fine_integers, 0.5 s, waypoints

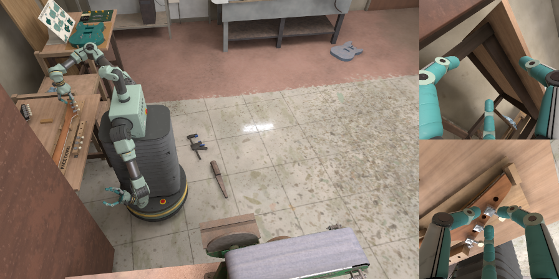R 491 -289 933, -1 0 -100, -89 -45 1, 32, tips 0 -24 147, 21 12 147, -20 12 147. L 225 320 629, 82 -1 57, -57 -6 82, 104, tips 0 60 146, 52 -30 147, -52 -30 147. Base. Camera -398 1419 2339, -4 -66 -75, -100 9 -3
49128,-28866,93316,26701,-16412,-171,3186,0,-2426,14690,2072,1206,14667,-2042,1174,14667,22548,32001,62920,7947,7270,14847,10377,0,5999,14645,5189,-3003,14662,-5168,-2989,14662,0,0,0

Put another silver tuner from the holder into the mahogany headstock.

45698,-18705,94619,25462,-18253,-66,3180,0,-2423,14696,2089,1223,14669,-2001,1166,14634,22539,32003,62918,7941,7289,14836,10446,0,5983,14647,5222,-3012,14660,-5202,-2998,14659,9,5,0
